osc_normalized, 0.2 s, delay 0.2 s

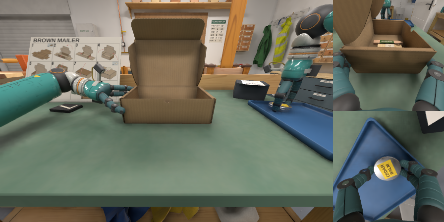R 567 -405 872, 2 -3 -100, 55 -83 4, 54, tips 0 -39 145, 12 32 146, -12 32 146. L 552 112 895, -3 -96 -26, -100 3 -1, 126, tips 0 89 136, 12 -89 137, -12 -87 138. Base. Head 0 24. Camera 197 0 1013, 91 0 -41, 0 -100 0

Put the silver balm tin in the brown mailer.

[0.000, 0.000, 0.092, 0.000, 0.000, 0.000, 0.41, 0.000, 0.007, -0.004, 0.000, 0.000, 0.000, 0.000, -0.006, 0.000, 0.000, 0.000, 0.000, 0.000, 0.000, 0.000, -1.00, 0.000, 0.000, 0.000, 0.000, 0.000, 0.000, 0.000, 0.000, 0.000, 0.000, 0.000, 0.000, 0.000, 0.000]
